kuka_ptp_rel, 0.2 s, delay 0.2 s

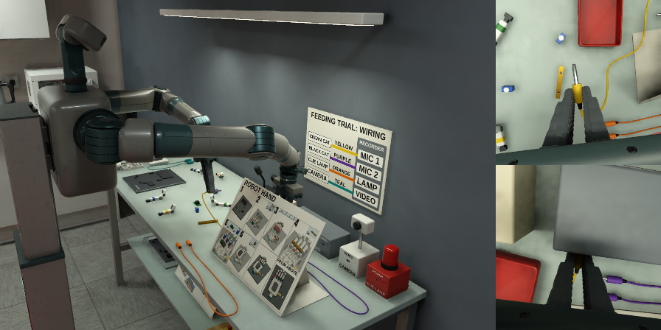R joints 86 16 -119 58 105 -65 38, 734 -158 857, -4 0 -100, 2 -100 0, 13. L joints 85 30 -98 118 77 -73 91, 518 52 961, 7 -17 -98, 2 -98 17, 13. Torso joints 789. Base. Camera -177 -1368 1638, 49 80 -34, 86 -52 1

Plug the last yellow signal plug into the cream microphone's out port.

R: PTP_REL {A1 -0.08, A2 -0.09, A3 0.05, A4 -0.25, A5 0.04, A6 -0.07, A7 -0.15}
R: GRIP(0.0)
L: PTP_REL {A1 -0.02, A2 0.00, A3 0.00, A4 -0.12, A5 0.05, A6 0.03, A7 -0.12}
L: GRIP(0.0)
